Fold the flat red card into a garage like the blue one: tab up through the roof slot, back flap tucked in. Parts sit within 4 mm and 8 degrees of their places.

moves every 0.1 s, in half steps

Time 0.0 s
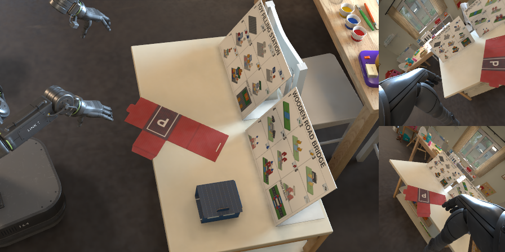C556 R446841477500600500589500545081t513490603i518589604m503590605r489590602l476588586e371804415 L439837571500600500411499454080t513510603i518411604m503410605r489410602l476412586e356786606

R497498501 L497498501t503501500i500501500m500501500r500501500l500501500
Lt519511494i500502500m500514500r500509501l500511505
Lt519516491i500514503m500518500r499519503l498514506
Lt517514491i501519503m499514502r498519502l496517505
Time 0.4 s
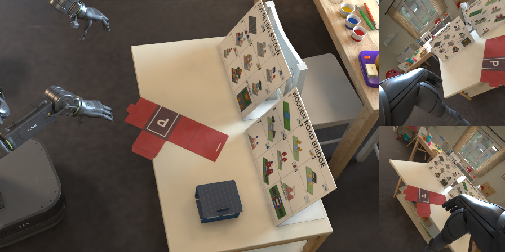C556 R446841477500600500589500545081t513490603i518589604m503590605r489590602l476588586e371804415 L439837571499600500411499454080t530522597i518420606m503425605r489423604l475424591e357786606

Lt513508493i502519502m500518497r498518500l498517504
Lt515503494i501519500m500517496r500518498l499517502
Lt517501492i500518498m500517495r501517497l502516500
Lt518502490i499518496m501515494r502517495l504515498
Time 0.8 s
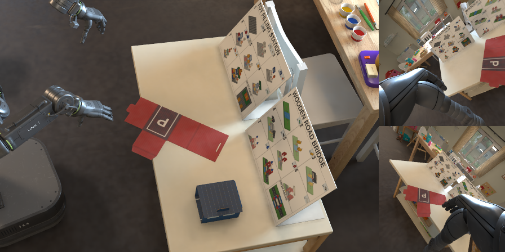C556 R446841477500600500589500545081t513490603i518589604m503590605r489590602l476588586e371804415 L439837571499600500411499454068t550526589i519445606m503445602r488446602l474446593e357786606

Lt518500490i498517495m501514495r502516494l506514497
Lt517497490i498517493m501512495r502515492l505511496
Lt516498487i499513493m500511495r502513492l504508496
Lt514499486m500510495r501509493l502505497
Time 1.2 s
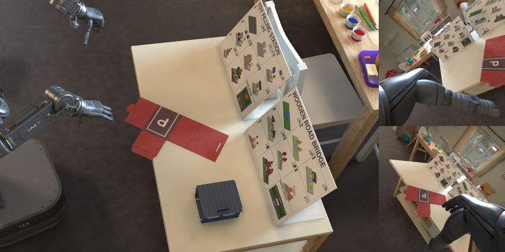C556 R446841477500600500589500545081t513490603i518589604m503590605r489590602l476588586e371804415 L439837571499600500411499454046t572522576i517465598m504461595r491465593l480459589e357786606

Lt511498489i500504495l502504497
Lt509497491i500503496l501503497
Lt508497492i500502498l501502497
Lt509496491l501502497
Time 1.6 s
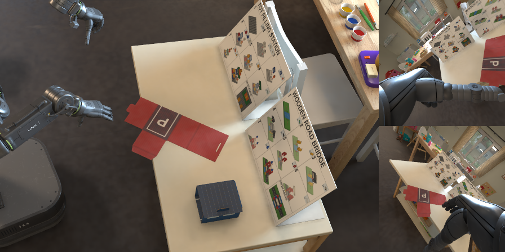C556 R446841477500600500589500545081t513490603i518589604m503590605r489590602l476588586e371804415 L439837571499600500411499454037t585517565i517468594m504466592r491468590l482463585e357786606

Lt509495488l501502497
L495498502t509496485
Lt508496483
Lt507495483
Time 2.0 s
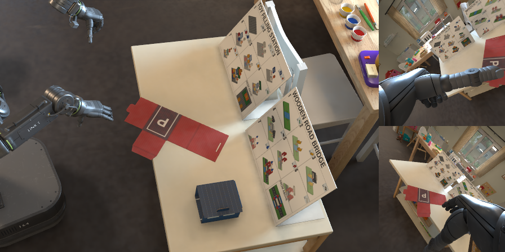C556 R446841477500600500589500545081t513490603i518589604m503590605r489590602l476588586e371804415 L439837572499600500411499454028t596508548i517468594m504466592r491468590l482465582e356786606

L496498500t506495483
Lt505493484
Lt503495486l501500499
Lt501500490l502500499
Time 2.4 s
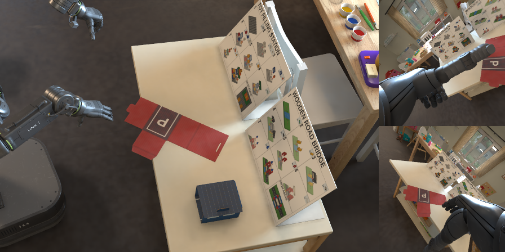C556 R446841477500600500589500545081t513490603i518589604m503590605r489590602l476588586e371804415 L438837571499600500411499454017t603497530i517468594m504466592r491468590l479464583e356786606

Ll504501499
Rr500498500 Ll504502499
Ri501500500m501500500r500479500l501492504 Ll505502499
Ri502500500r501454487l503466504 Ll505502498
Rm502500500r502451465l506448486 Ll505501498
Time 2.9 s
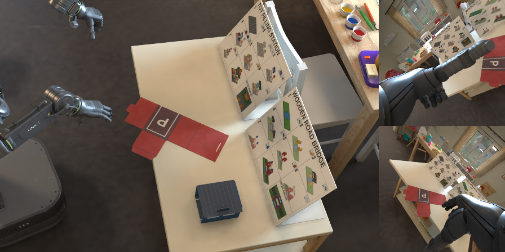C556 R446841477500600500589500545081t513490603i519589604m504590605r490565601l477575591e371804415 L438837571499600500411499454018t603498527i517468594m504466592r491468590l478464583e356786606

Rr502469455l505457464 Ll505501498
Rr501491470l503480464 Ll505502499
Rr500499487l500498478 Ll505502499
Rl500500494 Ll505502499
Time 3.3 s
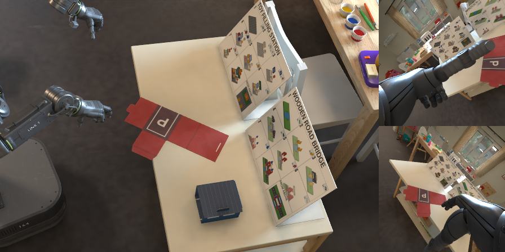C556 R446841477500600500589500545081t513489603i520589604m505590605r491534558l482532554e371804415 L438837571499600500411499454018t603498527i517468594m504466592r491468590l478463583e356786606

Rl501500498 Ll505502499
Rr500500499l501500498 Ll505502499 B504495495
Rl500501498 Ll505502498 B510487488
Rl500500499 Ll505501498 B517478479
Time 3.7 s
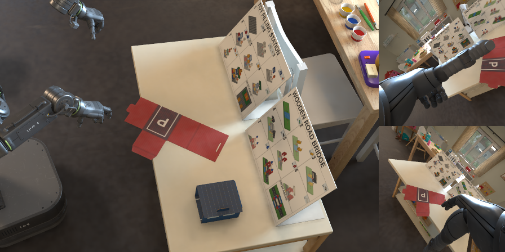C556 R447840475500600500590500544081t513489603i520589604m505590605r491534556l482532551e372804413 L441837569500600499410500455018t603498527i517468594m504466592r491468590l478464584e360786605

Rl500500499 Ll505501498 B523470472
Ll505501499 B529462464
Ll505502499 B534455458
Ll505502499 B537450453
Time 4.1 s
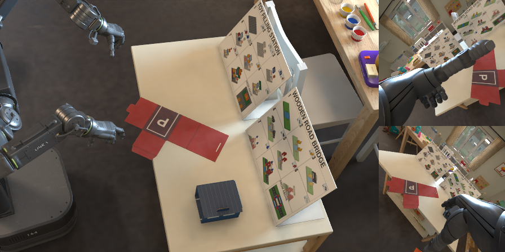C556 R459841454500600500594500535081t513489603i520589604m505590605r491534556l482532550e378804400 L462837549499600500407499464018t603498527i517468594m504466592r491468590l478463583e385786592

Ll505502498 B539447450
Ll505502498 B541444448
Ll505501498 B542443446
Ll505501499 B542443447
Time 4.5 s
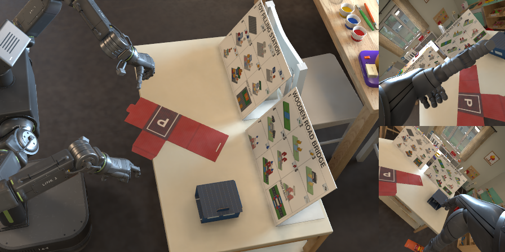C556 R473841421500600500598500521081t513489603i520589604m505590605r491534556l482532550e385804380 L490837514499600500402499479018t603498527i517468594m504466592r491468590l478464583e419786569

Ll505501499 B540445449
Ll505502499 B538448452
Ll505502499 B534454456
Ll505502499 B530460462
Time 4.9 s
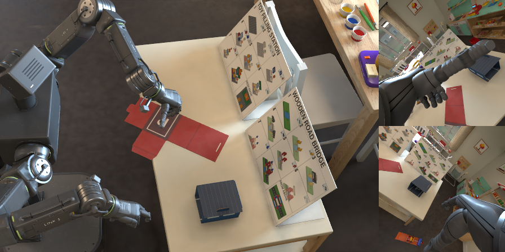C556 R481841387499600500600501507081t513489603i520589604m505590605r491534556l482532550e388804360 L511837477499600500400499492018t603498527i517468594m504466592r491468590l478463583e448786542

L495498507l505502498 B524467469
Ll505502498 B519475477
Ll505501498 B512485485
Ll505501499 B506493493
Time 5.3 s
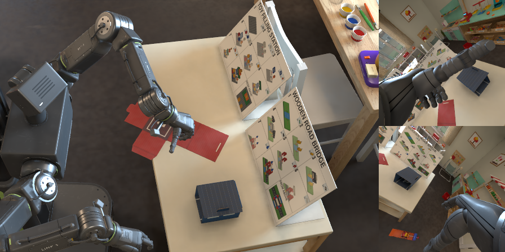C556 R483841370500600501600500500081t513489603i520589604m505590605r491534556l482532550e388804350 L520837458499600500400499500018t603498527i517468594m504466592r491468590l478464583e462786527

Ll505501499
Ll505502499
Ll505502498
Ll505502498
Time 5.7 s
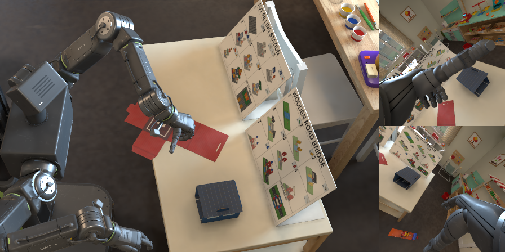C556 R483841371500600500600500499081t513489603i520589604m505590605r491534556l482532550e388804349 L519837458500600500400500500018t603498527i517468594m504466592r491468590l478463583e462786526

Ll505502499
Ll505502499
Ll505502499
Ll505501498
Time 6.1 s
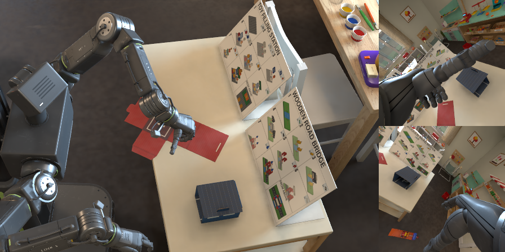C556 R483841370500600500600500499081t513489603i520589604m505590605r491534556l482532550e388804349 L520837457499600500400499500018t603498527i517468594m504466592r491468590l478464583e463786526

Ll505501498
Ll505501498
Ll505502499
Ll505502499
Re506512491 Ll505502499
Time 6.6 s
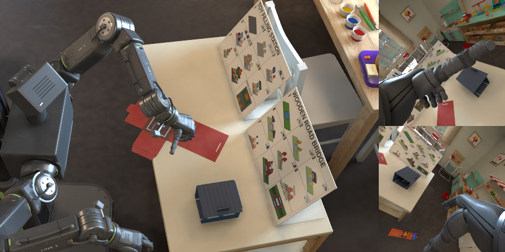C556 R483841370500600500600500499081t513489603i520589604m505590605r491534556l482532550e388804349 L520837457499600500400499500018t603498527i517468594m504466592r491468590l478463583e463786526

Re516542472 Ll505502499
Re528572457 Ll505502498
Re537590450 Ll505501498
Ri500499500e544592455 Ll505501498
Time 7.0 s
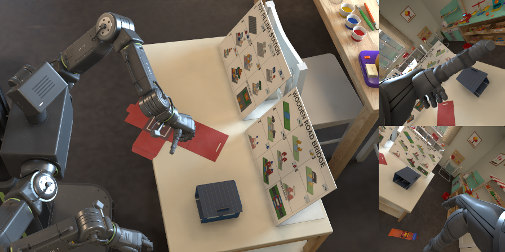C556 R483841370500600500600500499081t513489603i520589604m505590605r491534556l482532550e392814343 L520837457499600500400499500018t603498527i517468594m504466592r491468590l478464583e463786526

R504500512501498498500t500506501i500491501m500494500e547576465 L500500504l505501499
R512504529501494496500t500511501i500486501m500488500e547554476 L503506508498502499500l505502499
R526512558504488491500t500512501i500486501m500488500 L512516513498504499500l505502499
R543520586507480488500t500512500i500488500m500488500 L520528521496506499500l505502499
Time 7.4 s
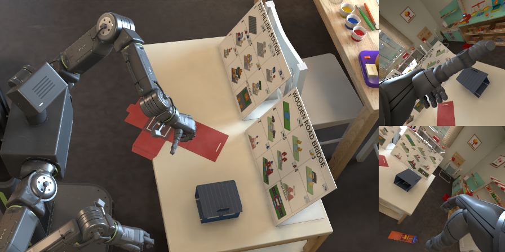C556 R485842374502600501600498502065t513499605i520575606m505579605r491534556l482532550e399824338 L520838458500600500400500501018t603498527i517468594m504466592r491468590l478463583e463786527

R546522594508478486500t500512500i500489500m500488500e613594481 L525532523496506500500l505502498
R542520584510482487500t500512500i500490500m500488500e614604490 L525532523496506500500l505502498
R534516570509486489500t500512500i500488500m500488500e593578499 L524530521498506499500l505501498e510510513
R530512564506488490500t500511500i500489500m500488500e571548505 L520526521498506499500l505501499e512518518
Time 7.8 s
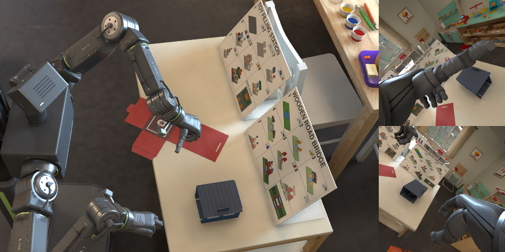C556 R493846388509599507599491513037t513514605i520562606m505564605r491534556l482532550e417839336 L525844461499600498400499504018t603498527i517468594m504466592r491468590l478464583e466789531

R531514573506486490500t500510500i500494500m500489500 L521528523496506499500l505501499e513524520
R542522593507482488500t500503500i500496500m500494500 L531540530494508500500l505502499
R553530610508480486500t500504500m500497500 L541550536494510498500l505502499
R557536620509478484500t500503499i500497499m500498499 L545556538494512500500l505502499
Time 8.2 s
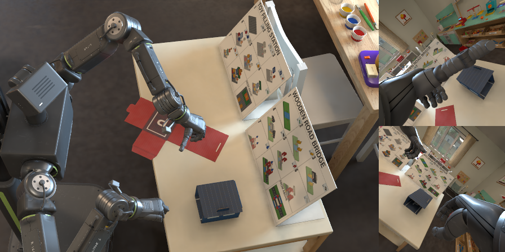C556 R500849402514598512596484521020t513522605i520554606m505554605r491534556l482532550e432847339 L530850465500600495400500509018t603498527i517468594m504466592r491468590l478463583e468794535

R551540624509478484500t501510497i500495498m500495498r500500498l500501499 L546556540494512498500l505502498
R541542629510478485500t500501500i500500499m500499500r501500500l500501500 L544556540493512497500l505502498
R529546630510480485500t500504499i500498499m500498499r500500499 L542556541493512497500l505501498
R522550632510482487500t500508498i499496500m500496499r500500498l500500498 L544556541492512499500l505501499e519546527
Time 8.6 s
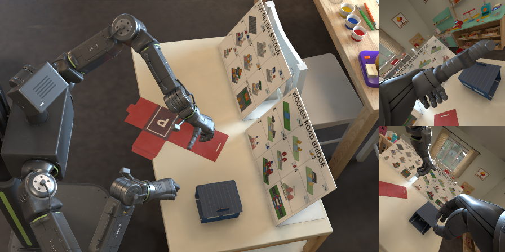C556 R509856423520596519591474532013t513527604i520552604m505551605r492534555l482533550e449857348 L538860472500600491401501516018t603498527i517468594m504466592r491468590l478464583e472802541

R514554631508482486500t500498501i500502501m500502501r500500501l500499501 L544558541494512500500l505501499
R506558630508482486500r500500501l500500501e560558570 L544558540494510498500l505502499
R498560628508482486500 L544558540493510497500l505502498
R489560629510482487500l501500500 L544556540493512497500l505502498
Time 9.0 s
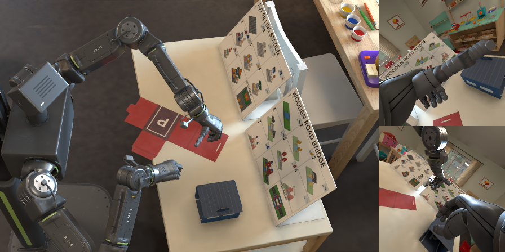C556 R511866445525593525585466540015t513526604i520553605m505553605r492534555l482533550e460866360 L546870478500599488403503522018t603498527i517468594m504466592r491468590l478463583e475810545

R479560627510482487500 L544556541493512497500l505502499
R469560625510480487500 L544556541493512497500l505502499
R459558622510480487500e518560572 L544556541493512497500l505502499
R448558619510480487500e511556569 L542556541494512498500l505501498
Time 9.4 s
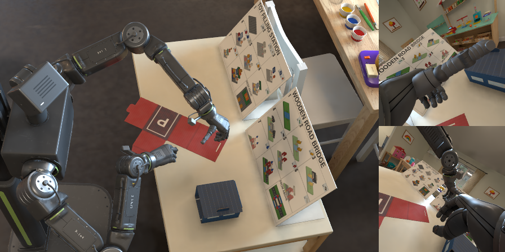C556 R507876466529590533577458547016t513525605i520553605m505553605r492534555l482533550e465878373 L554880485500599484404504529018t603498527i517468594m504466592r491468590l478464583e477820549

R438556615510480487500e504556571 L542556541494512498500l505501498
R428552613510478485500e494562573 L543556539494512498500l505501498
R420548608510478485500e486566572 L543558539493510497500l505502499
R413544603511476483500e479564569 L542558541493510497500l505502499
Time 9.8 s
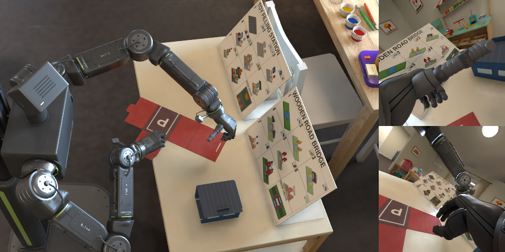C556 R497885486532585541567449553016t513525605i520554605m505553605r492534555l482533550e465888385 L561889491499598480407506536018t603498527i517468594m504466592r491468590l478463583e480831550

R406540600512474481500e472560564 L541558538494510498500l505502499
R403536597512472481500 L534558533494510498500l505502499
R404534599512472481500 L525560523496508499500l505502498
R413536603512470481500 L516560515l505501498
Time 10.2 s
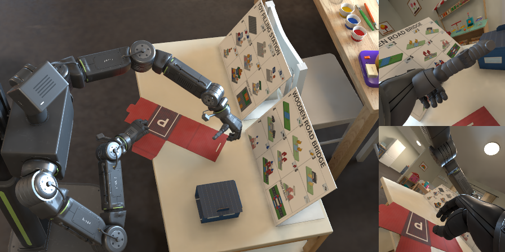C556 R481891503534579551553439559016t513525605i520554605m505553605r492534555l482533550e460898396 L568899497498597476409508541018t603498527i517468594m504466592r491468590l478464583e481843548

R424540609515470480500 L510558508l505501498
R437544613515470480500e473532571 L505554504l505501499
R453552606511474483500e475526568 L502550501l505502499
R472562590507482488500e474522559 L500542500l505502499
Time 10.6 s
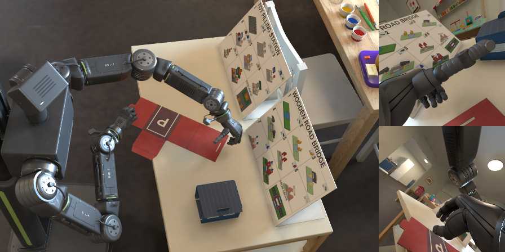C556 R470898523533571563535429561016t513525605i520554605m505553605r492534555l482533550e455904408 L569909498498597476409508542018t603498527i517468594m504466592r491468590l478463583e482851545

R490566567505488493500e474520543 L499532497l505502499
R501558541e478516528 L497522497l505502498
R506540522 L497512497l505502498
Ll505501498
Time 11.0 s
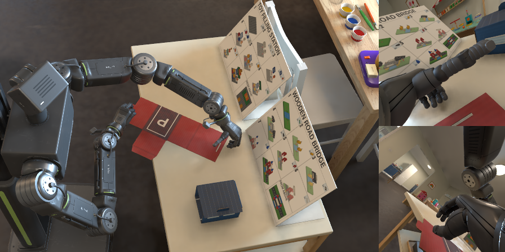C556 R469908532532568566530427562016t513525605i520554605m505553605r492534555l482533550e451907415 L570914498498597476409508542018t603498527i517468594m504466592r491468590l478464583e482854543

Ll505501499
Ll505501499
Ll505502499
Ll505502499
Ll505502498
Ll505502498
L497496497l505502498
R499496497 L498496495l505501499
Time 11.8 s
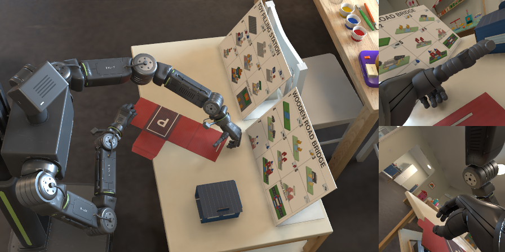C556 R469909532532568566530427561016t513525605i520554605m505553605r492534555l482533550e451907415 L570914498498597476409508542018t603498527i517468594m504466592r491468590l478464583e482854543

Ll505501499
Ll505501499
Ll505502499
Ll505502499
Ll505502498
L496498499l505502498
R499506497 Ll505501498
R499516497 Ll505501499
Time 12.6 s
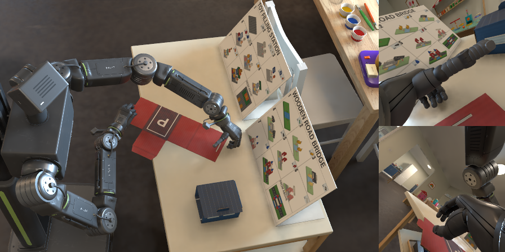C556 R470909532532568566530427561016t513525605i520554605m505553605r492534555l482533550e451907415 L570914498498597476409508542018t603498527i517468594m504466592r491468590l478464583e482854543

R497524497 L496500499l505501499
R496528499 L496502499l505502499
R496528499 L496506499l505502499
R498524499 L497506497l505502498
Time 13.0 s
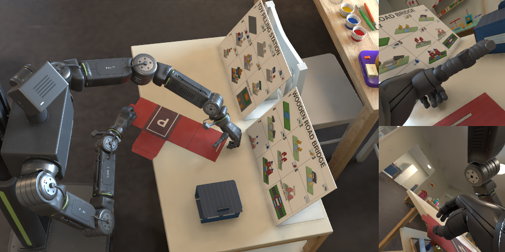C556 R469913532532568566530427561016t513525605i520554605m505553605r492534555l482533550e448909414 L569915498498597476409508542018t603498527i517468594m504466592r491468590l478463584e482854543

R499518497 Ll505502498
R499512497 L496502499l505502498
R499508497 L490500503l505501499
Rt499500500 L483498506l505501499
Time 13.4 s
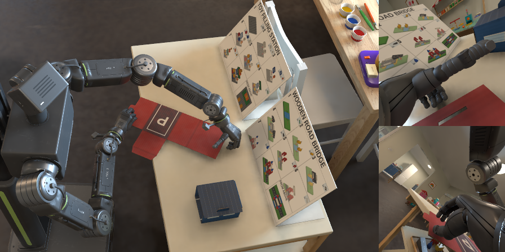C556 R469916532532568566530427561016t513525605i520554605m505553605r492534555l482533550e446910414 L569916498498597476409508542018t603498527i517468594m504466592r491468590l478464583e482855543

R498500499 L471498512l505501499
L462498515500502500500l505502499e485482543
L464498515l505502499e484482541
L470498511l505502498e488486530
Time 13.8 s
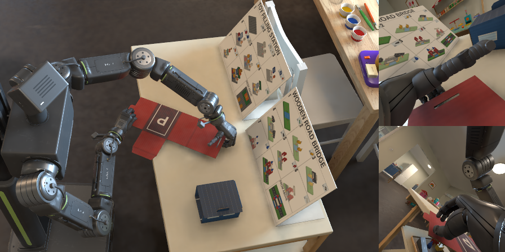C556 R469916532532568566530427561016t512525604i520554605m505553605r492534555l482533550e446910414 L564916500498597476410509542018t603498527i517468594m504466592r491468590l478463584e480852550

L481498505l505502498e494492515
Ll505501498
Ll505501499
Ll505501499
Ll505502499
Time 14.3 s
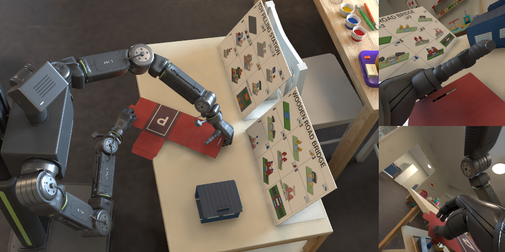C556 R469916532532568566530427561016t512525605i520554605m505553605r492534555l482533550e446910414 L562916501498597476410509542018t603498527i517468594m504466592r491468590l478463583e479851552

Ll505502498
R498494499 Ll505502498
R499484497 Ll505502499
R507472494501504498500 Ll505502499
R526464484503510499500 Ll505502499
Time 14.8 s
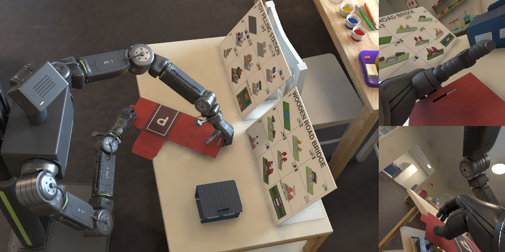C556 R470913532533568565530427561016t512525605i520554605m505553605r492534555l482533550e447909414 L562916501498597476410508542018t603498527i517468594m504466592r491468590l478464583e479851552

R554464474503518497500e513492488 Ll505501498
R583474460506526496500e504498484 Ll505501498
R605484449507534492500e492504484 L499500497l505501498
R618492444509538493500 Ll505502499
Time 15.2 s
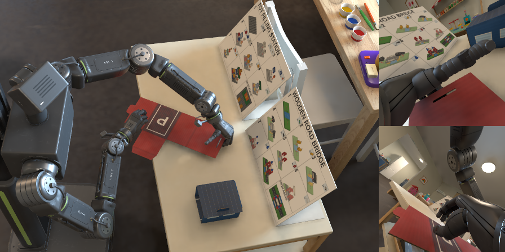C556 R484909525544565562537424554016t512525605i520554605m505553605r492534555l482533550e448909412 L562916501498597476410508542018t603498527i517468594m504466592r491468590l478463583e479851552

R618498444509538493500 Ll505502499
R612504448507536492500 Ll505502499
R591512457507530494500 Ll505502499
R557522471504522495500e478512513 Ll505502498
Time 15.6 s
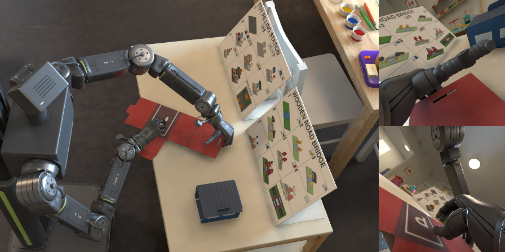C556 R503910517557561555544421542016t512525605i520554605m505553605r492534555l482533550e444911412 L562916501498597476410508542018t603498527i517468594m504466592r491468590l478464584e479851552

R528526485e480510511 Ll505502498
R507526494 Ll505501498
R501518498 Ll505501499
Rt501500500 Ll505501499
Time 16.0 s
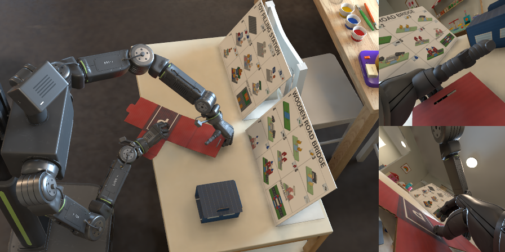C556 R505914516560560553545420540015t512527604i520554605m505553605r492534555l482533550e441912413 L562916501498597476410509542018t603498527i517468594m504466592r491468590l478463583e479851552

Ll505502499
Ll505502499
Rt501497501 Ll505502498
Rt501496501 Ll505502498
Rt501495501 L496496499l505501498
R498500499499500497500 L496490500l505501499
R497500501498500495500t500494501 L493480501l505501499
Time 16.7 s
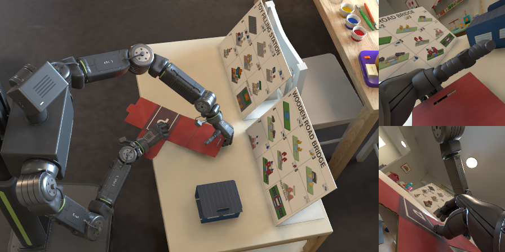C556 R505914516560560553544420541014t513528604i520554605m505553605r492534555l482533550e440913414 L562915501498597476410509542018t603498527i517468594m504466592r491468590l478463583e479851552

R497500501496500494500t500494501 L488458504l505502499
R497500501496500494500t500493501 L481438505i500500499l505502499
R496500500497500492500 L471418508l505502498
R496502500497500492500 L462408515l505502498
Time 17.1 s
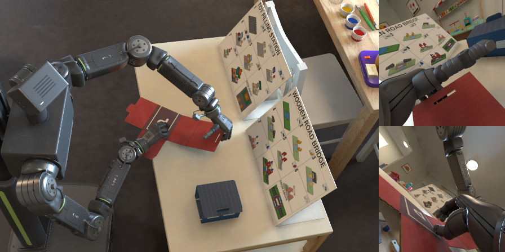C556 R505914516562559552541419542014t513527604i520554605m505553605r492534555l482533550e440913414 L559905502498597476410509542019t603498527i517468594m504466592r491468590l478464583e477845556

Rt500493501 L449402518l505502498e464430552
Rt501492502 L439404523l505501499
L429412527i500501500l505501499
Rt501491502 L422420533l505501499
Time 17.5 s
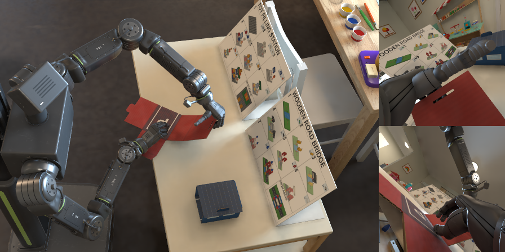C556 R505914516563558551540419543014t512527604i520554605m505553605r492534555l482533550e439913414 L549890506499597476410509542019t603498527i517468594m504466592r491468590l478463583e470833566

L414430536i499502500l505502499
Rt501490501 L409440539l505502499
L404450539l505502498
Rt501489502 L401458542l505502498e414494562
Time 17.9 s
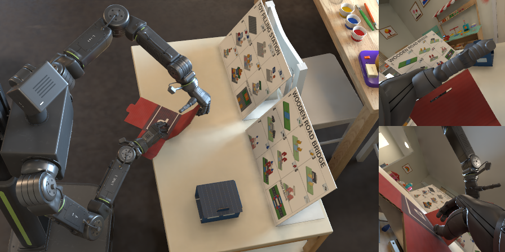C556 R505914516563558551540419543014t512527604i520554605m505553605r492534555l482533550e440913414 L535880513499597476410509542018t603498527i516469594m504466592r491468590l478464583e457829577

Rt501489502 L398466543i501499500l505501498e409502560
Rt501489502 L396476544i501498500l505501499e403514558
Rt501489502 L395488546i501497500l505501499e401526553
Rt501488502 L395500546l505502499
